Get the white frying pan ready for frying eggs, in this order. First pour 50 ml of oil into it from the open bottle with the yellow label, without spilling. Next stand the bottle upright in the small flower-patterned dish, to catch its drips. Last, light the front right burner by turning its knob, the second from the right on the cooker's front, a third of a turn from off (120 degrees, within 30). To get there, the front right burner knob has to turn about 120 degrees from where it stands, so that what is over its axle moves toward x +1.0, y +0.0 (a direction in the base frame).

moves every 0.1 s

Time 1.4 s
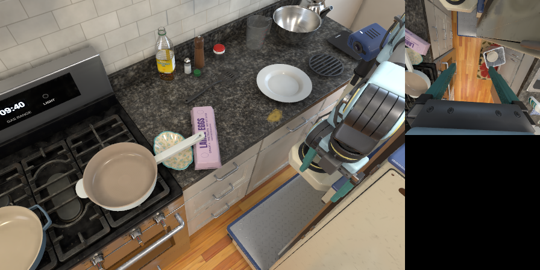C555 R566646318501600500559499419080e622592388

hold
R499500503
R497501507502499499500
R492504515504497499500
R487506524506496499500
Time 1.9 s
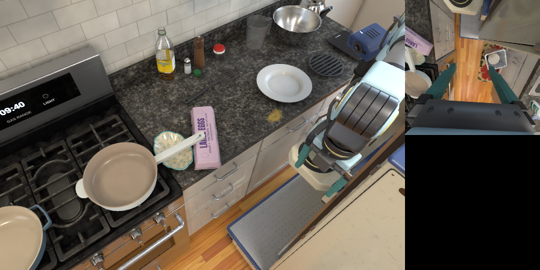C555 R563647323502600504561502421080e621592388

R483508534509495498500
R479510541511493497500
R476511546512492496500
R475510549513492497500
R474511550513492497500
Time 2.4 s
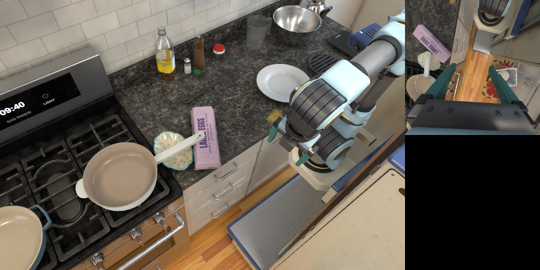C555 R551653347505597525572514432080e618591387

R474511549513492497500
R474511549514492497500
R474510549514491497500
R473510549513491497500
R473510548513492497500
